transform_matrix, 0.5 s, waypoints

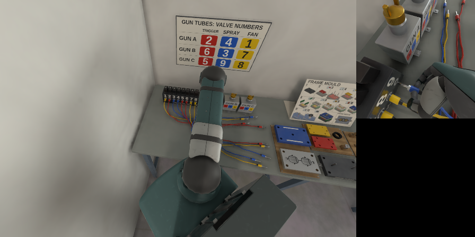R 495 -433 42, 72 8 -69, -57 -51 -64, 1, tips 17 34 106, 18 57 108, 7 45 63. Base. Head -37 55. Camera -2 130 953, 46 -34 -82, -60 -80 0
matrix: 0.406 -0.569 0.715 0.495 -0.854 -0.515 0.075 -0.433 0.325 -0.642 -0.695 0.042; gripper: 0.001; thumb: 0.017 0.034 0.106; index: 0.018 0.057 0.108; middle: 0.007 0.045 0.063
base: 0.000 0.000 0.000
head: -0.638 0.961

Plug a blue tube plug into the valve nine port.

matrix: 0.405 -0.568 0.716 0.502 -0.854 -0.514 0.075 -0.439 0.325 -0.642 -0.694 0.042; gripper: 0.000; thumb: 0.021 0.061 0.087; index: 0.024 0.032 0.087
